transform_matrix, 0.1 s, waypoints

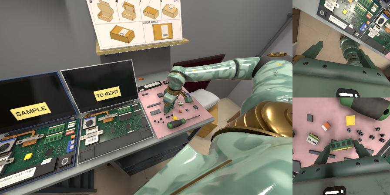R 362 -369 27, 0 0 -100, -25 97 0, 75. L 401 284 272, 0 0 -100, 0 -100 0, 110. Base. Head -36 46. Camera 150 -47 477, 56 -41 -72, -59 -81 0
right matrix: -0.968 -0.252 0.000 0.362 -0.252 0.968 0.005 -0.369 -0.001 0.005 -1.000 0.027; gripper: 0.075
left matrix: 1.000 0.001 0.000 0.401 0.001 -1.000 0.000 0.284 0.000 0.000 -1.000 0.272; gripper: 0.110
base: 0.000 0.000 0.000
head: -0.627 0.803

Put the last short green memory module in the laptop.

right matrix: -0.967 -0.256 0.000 0.362 -0.256 0.967 0.002 -0.369 0.000 0.002 -1.000 0.027; gripper: 0.057
base: 0.000 0.000 -0.001
head: -0.624 0.803
